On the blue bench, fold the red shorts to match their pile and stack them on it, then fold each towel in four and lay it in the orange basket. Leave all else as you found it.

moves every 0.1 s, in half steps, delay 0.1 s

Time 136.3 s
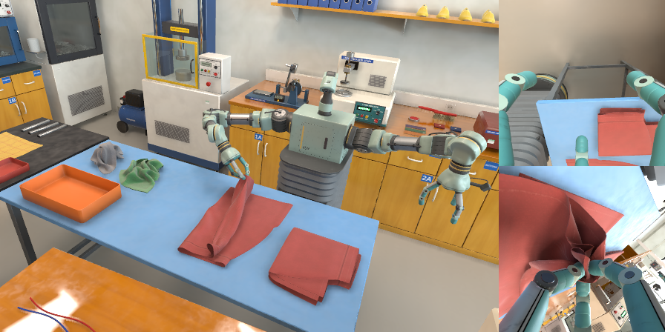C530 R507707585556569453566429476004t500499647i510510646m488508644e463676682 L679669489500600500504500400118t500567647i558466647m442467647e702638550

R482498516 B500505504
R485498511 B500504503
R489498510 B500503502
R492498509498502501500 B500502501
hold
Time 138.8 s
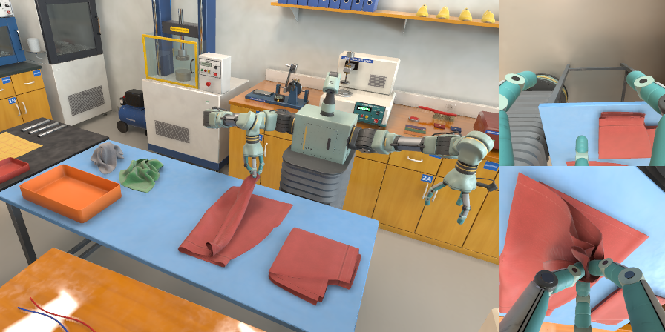C530 R519699579507598483589487457004t500499647i510510646m488509644e468659641 L684669489500600500505500400118t500567647i558466647m442467647e706638550

R547500483520500542500
R549502482520500542500
R551504483520500542500
R553506483520500542500
R553508483520500542500
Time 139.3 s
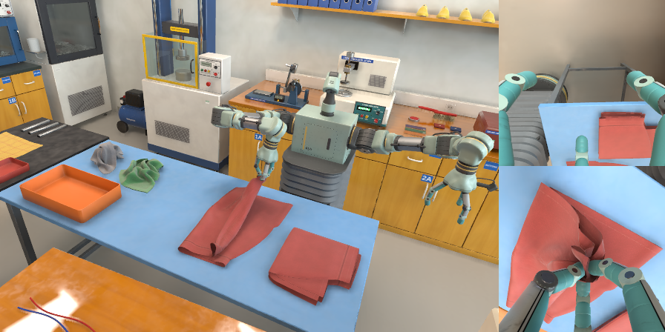C530 R528700576479598497588517457004t500499647i510510646m489509644e480647619 L684669489500600500505500400118t500567647i558466647m442467647e706638550

R553510483520500542500
R551512483519500540500
R552514485519500540500
R550518486517500541500
R551524488517500541500
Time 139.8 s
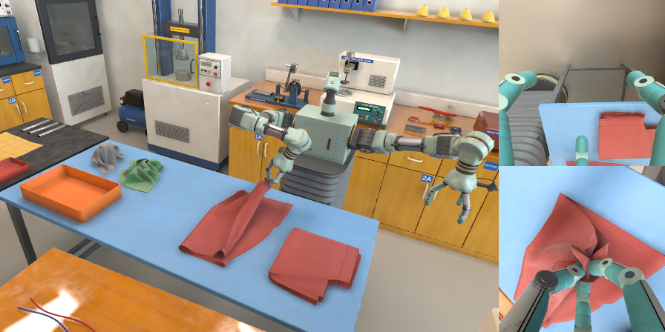C530 R537702572453588510579547461004t500499647i510510646m489509644e500638599 L684669489500600500505500400118t500567647i558466647m442467647e706638550

R549530488517500539500
R549536488516498537500
R545542490516498537500
R544548492516498535500
R540548493516498535500
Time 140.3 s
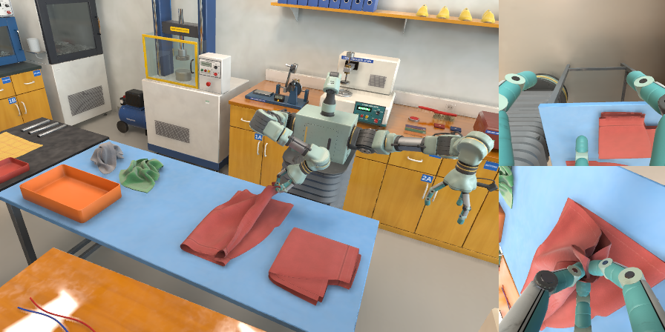C530 R546708570432571519564570468004t500499647i510510646m489509644e524638586 L684669489500600500505500400118t500567647i558466647m442467647e706638550

R538548494515498533500
R534548495514498531500
R530550494514498529500
R524550496511498528500
R520548498511498526500e580562482
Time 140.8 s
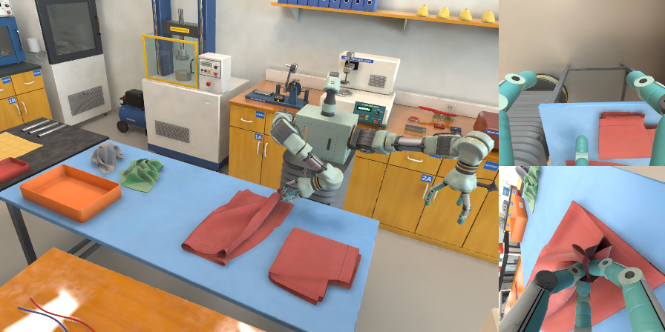C530 R552718568418552524547585477004t500499647i510510646m489509644e546645578 L684669489500600500505500400118t500567647i558466647m442467647e706638550

R514534498
hold
R503506501501500504500
hold
R499498504
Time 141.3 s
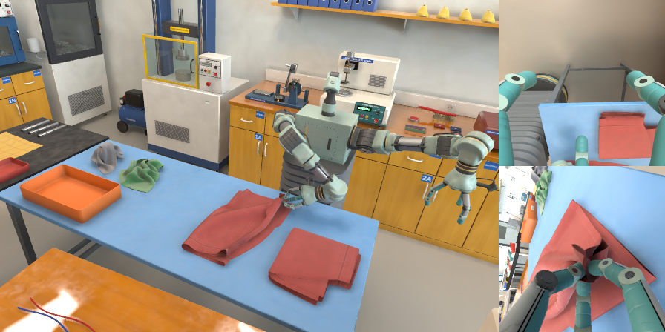C530 R555723568414543526539590481004t500499646i510510646m489509644e556653576 L684669489500600500505500400118t500567647i558466647m442467647e706638550

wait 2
R503500503
R507504502e501518497
R511506501e505524496
R513508500e499530496
R511508501
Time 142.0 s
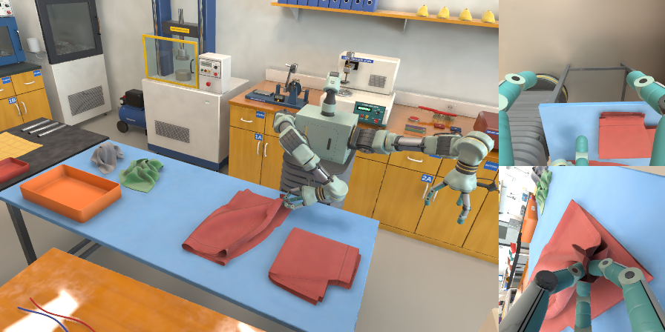C530 R555724568413543526539590481004t500499646i510510646m489509644e556654576 L684669489500600500505500400118t500567647i558466647m442467647e706638550

R511506501
R509504501e506518498
R509502501t500531475i464475465m532479471e506518498
R506500500t500523482i471479475m526482479e502514499
Rt500504494i487488491m513490494e502510499
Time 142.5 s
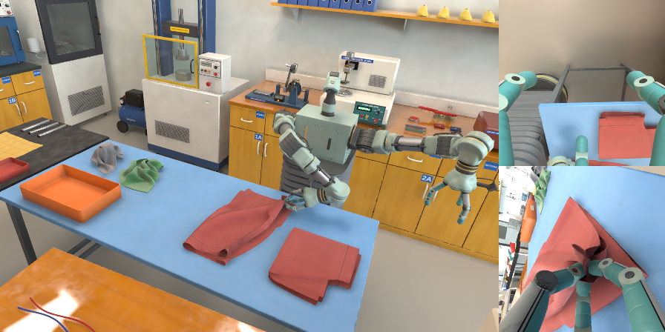C530 R557725567413543526539590481004t500499647i510510646m489509644e556658575 L684669489500600500505500400118t500567647i558466647m442467647e706638550

R503496501t500487500i502497500m499498502
R503496501i501498500m500499502
R504496501499500498500t500484500i507503501m495504502
R506494500498500494500t500492500i505502501m497503501
R510492499495498491500t500492500i508504500m493505500
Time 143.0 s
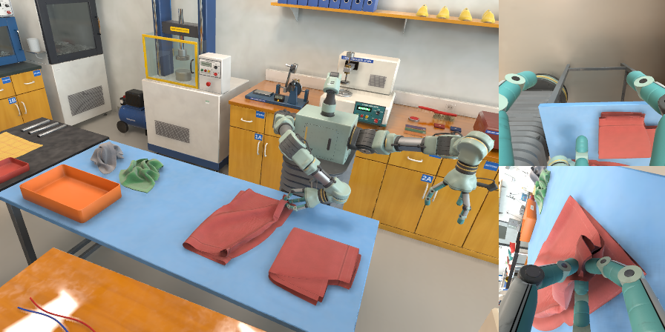C530 R558725567413543526539590481014t500485646i512507646m487507647e556659575 L684669489500600500505500400118t500567647i558466647m442467647e706638550

R514488498492498488500t500498500i504502500m496502499
R518484496491498484500t500494500i507504500m493504499
R519482494490498482500t500497500i504502500m496502500
R517478494489498480500t500493500i506504500m494503500e484476503
R516472497487498481500t500496500e480472504
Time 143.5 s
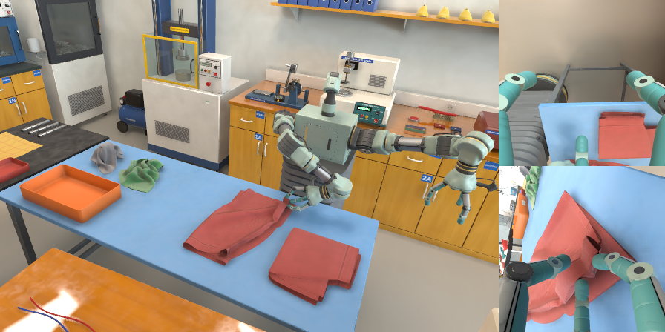C530 R561724566417551523546586477033t500475646i521512647m479512646e554658575 L684669489500600500505500400118t500567647i558466647m442467647e706638550

R514462498487500479500t500493500i506504500m494503500e473464507
R513454500488500477500t500496500i504502500m496502500e467460509
R508444499488500477500t500494500i505503500m494503500e464452512
R504438501489500474500m496502500e461444515 L497496505t500499500i499501500m501500500
R499434503491496473500t500495500i505503500m495503500e454440519 L494496506
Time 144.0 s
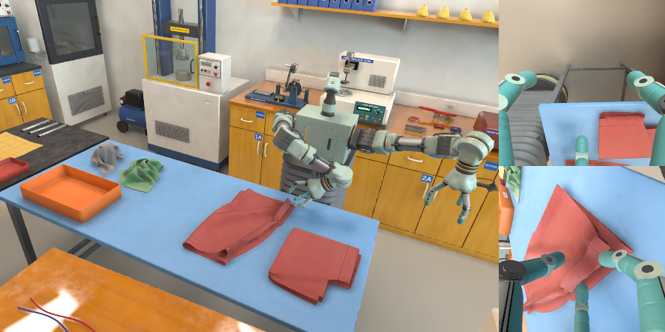C530 R564717564425564518558576471049t500468646i528516647m472516646e548651576 L684669489500600500505500400118t500567647i558466647m442467647e706638550

R493430504496492470500t500496500e445436524 L485496507t500498500i501500500m499500500e493494498
R480424509500486468500t500495500i504503500m496503500e431428535 L474496511t500494500i495503501m505503501e491490499
R469416514503482465500i503502500m497502500e418426544 L462494512t500498500i498501500m502501500e489488497
R454410519505480465500t500496500i504502500m496502500 L449494517t500493501i489506501m511506501e488492496
R442406523505480465500t500496500i504502500m496502500 L439494518t500501500i500500499m500500499e485494492
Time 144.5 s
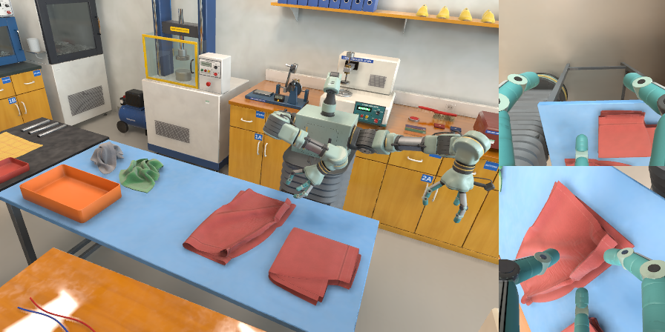C530 R563705565438578512573562473063t500460646i534520647m466520647e536638582 L681669490500600500505500400110t500562647i555468647m445468647e706637550

R430406525505480465500t500496500i504502500m496502500 L427496522t500495500i492505500m507505500e481494487
R422410525505480465500t500496500i504502500m496502500 L420496524t500502499i503498499m497498499
R418416527505480465500t500496500i504502500m497502500 L408496526
R414424528505480465500t500496500i504502500m497502500 L400494529t500502500m497498500
R414436528506480467500t500497500i503502500m497502500 L392494531501498502500i502499500
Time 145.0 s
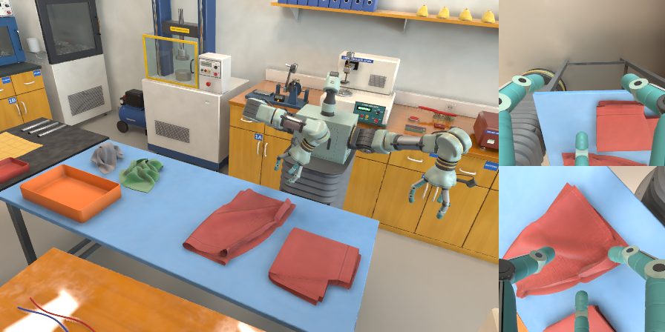C530 R551688569457590508589543487074t500455646i539522647m461522646e513627596 L667668493501600499505499400105t500561647i552470647m448470647e703635548

R416448525504480467500t500497500i503502500m497502500 L387494533t500499500i499500500
R417462523504476473500 L378494533i499501500
R418472520503472478500m498501500 L375496535t500499500m501501500
R415478517503468482500 L369496537t500495500i495503500m505503500
R412482514501468485500t500499500 L367494537t500498500i499501500m501501500
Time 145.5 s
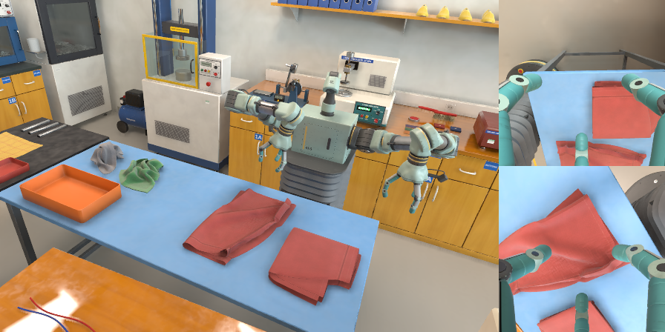C530 R535678573476597506597524502082t500451646i543525647m458524646e494625613 L645668498500600500506500400106t500561647i553470647m447469647e694635543

R409484511499468485500 L365494538t500495500i493504500m505503500
R408486507500468487500t500499500i501501500m499501500 L363494538t500491500i488507500m511506500
R405486506498468488500 L361494539t500501500i498501500m502501500
R402488503500470487500t500499500i502501500m499501500 L361494539t500503500i504497500m497498500
R401488501498472488500 L363494538i507496500
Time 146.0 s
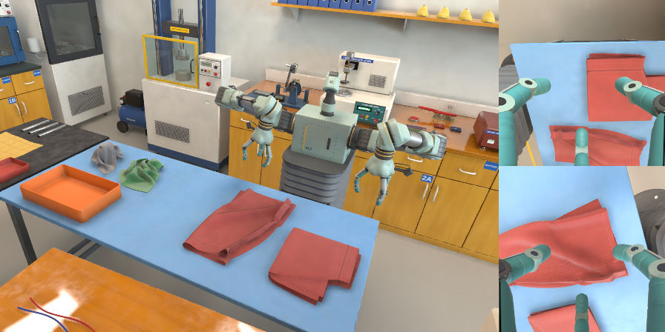C530 R518675574485599503596514523084t500450646i543525647m457525646e483627627 L619667505500600500506500400086t500553647i543475647m456474647e677633536

R401492501500472487500t500499500m499501500 L363494538t500501500i504498500m497499500
R403492500501472489500 L367496537e378502487
R405492498501472489500t500499500m499501500 L369496537t500499500i499500500e378502494
R406492497499474490500m499500500 L375496535i499500500e378502500
R408494496499476490500t500499500m499500500 L378494533t500499500i499500500m499499500e380498508
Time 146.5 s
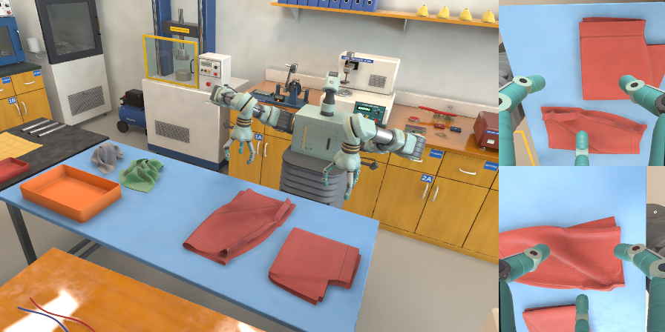C530 R499674574493600501591506541087t500449646i544526647m456526646e478629637 L593667512500600500506500400098t500557647i549472647m450472647e655632533

R413496497499476492500 L384494532t500495500i495503500m505502500
R419496497499478492500 L394496530t500499500i500501500m501500500
R442496498 L423496523t500495500i493504500m507504500
R468496500 Lt500502500i502499500m499500500
R490496501500496500500
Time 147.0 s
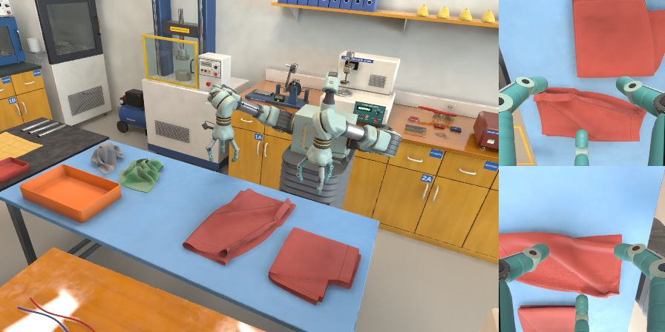C530 R482674572500600500584500554088t500448646i544526647m455526646e476630641 L570666517500600500506500400092t500554647i546473647m453473647e634631536

hold
hold
L503498501500498500500
hold
hold
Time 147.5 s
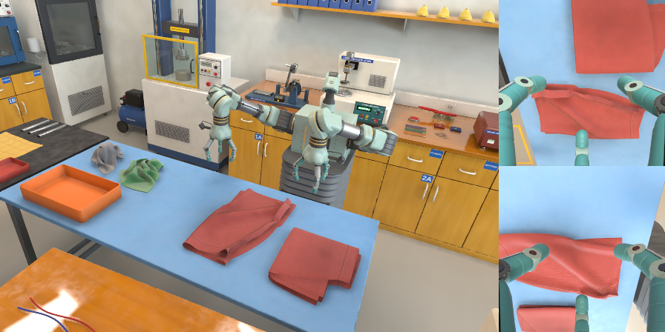C530 R481673572500600500583500556088t500448646i544526647m455526646e476630641 L569666518500600500506500400095t500556647i548472647m452473647e633631536

hold
hold
R506496500 L507498502
R508496499 L508500499
L508500499
hold
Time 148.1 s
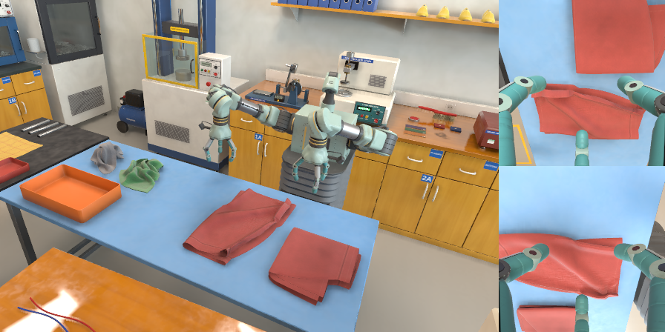C530 R481673572500600500583500556088t500448646i544526647m455526646e476630641 L569666518500600500507500400095t500556647i548472647m452473647e633631536

L506498500
R504498501
hold
hold
R497506465492506501500 L492510521t500499500i499500500
R492514429485510501500 L481524540i500500499
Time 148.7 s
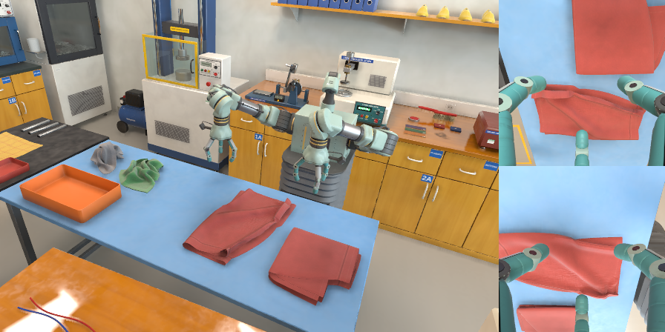C530 R482674572500600500583500556088t500448646i544526647m455526646e476630641 L569666518500600500507500400095t500556647i548472647m452473647e633631536

R485522396480514502500 L471538558t500495500i495503500m505502500
R482528382477516501500t500501500 L465544562t500499500i499501500m501500499
R483530377475518502500 L465546566t500495500i492505500m507504499
R485532377473518502500i499499500m502499500 L464548569t500501500i499500500m500500499
R485534377472520503500i499500500m501500500 L464550571i501499500
